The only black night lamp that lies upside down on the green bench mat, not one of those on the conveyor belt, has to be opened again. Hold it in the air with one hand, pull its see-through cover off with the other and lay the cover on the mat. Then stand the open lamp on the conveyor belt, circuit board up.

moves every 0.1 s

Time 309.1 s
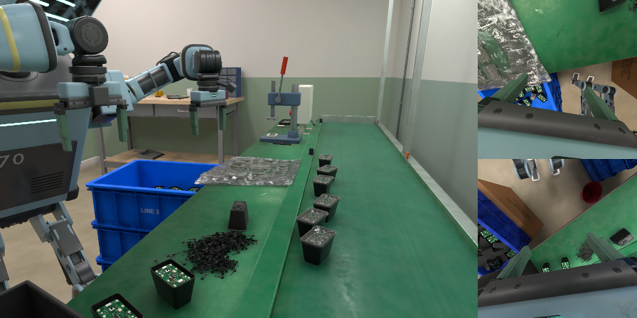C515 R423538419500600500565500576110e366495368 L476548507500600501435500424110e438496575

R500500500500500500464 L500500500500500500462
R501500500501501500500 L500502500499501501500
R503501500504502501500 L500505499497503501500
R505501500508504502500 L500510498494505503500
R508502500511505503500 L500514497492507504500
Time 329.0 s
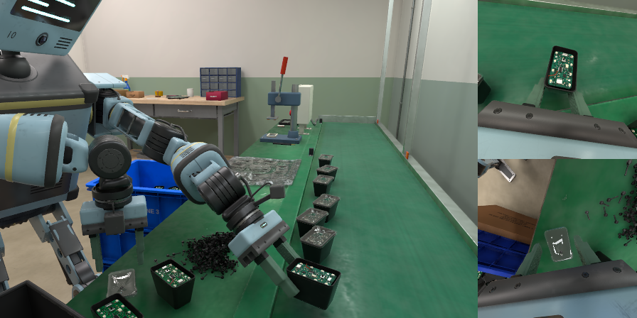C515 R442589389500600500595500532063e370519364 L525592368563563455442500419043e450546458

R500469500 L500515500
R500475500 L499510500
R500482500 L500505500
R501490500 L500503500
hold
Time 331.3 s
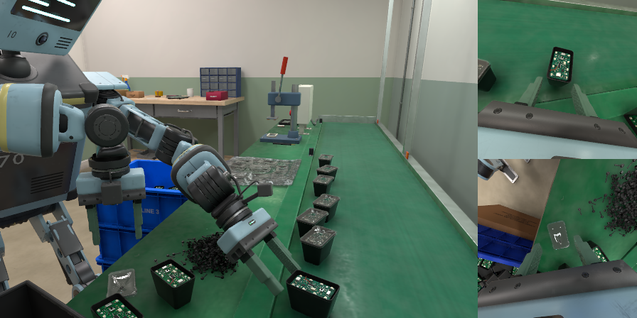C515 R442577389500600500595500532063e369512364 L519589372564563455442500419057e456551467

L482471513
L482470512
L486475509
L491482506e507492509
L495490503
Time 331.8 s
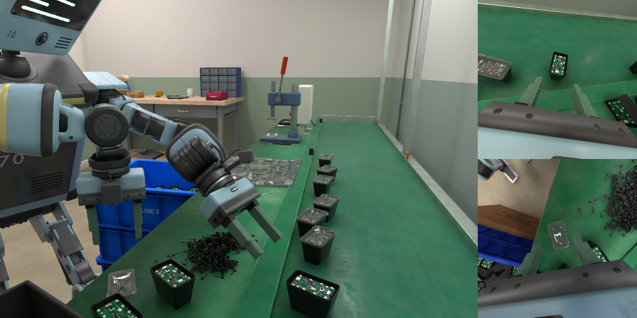C515 R442577389500600500595500532063e369512364 L512576378564562455442500419057e463549478

hold
hold
hold
hold
hold
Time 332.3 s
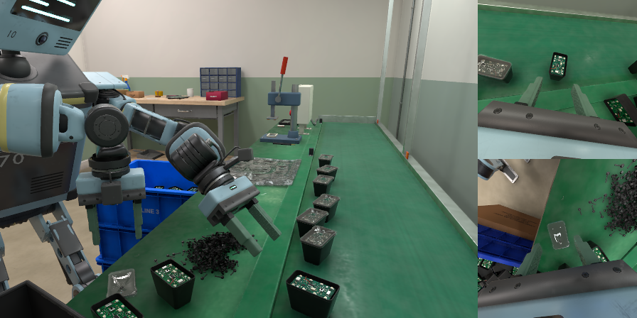C515 R442577389500600500595500532063e369512364 L512576378563563455442500419057e463549478

hold
hold
hold
hold
hold
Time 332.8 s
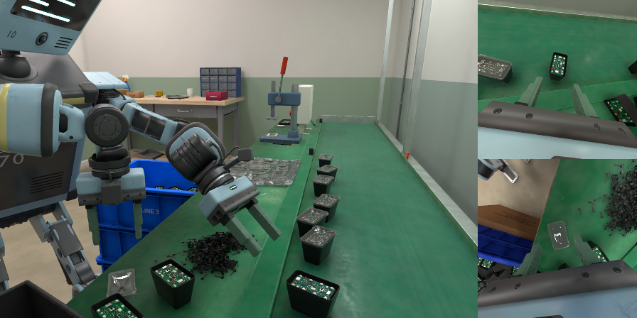C515 R442577389500600500595500532063e369512364 L512576378563563455442500419057e463549478

done
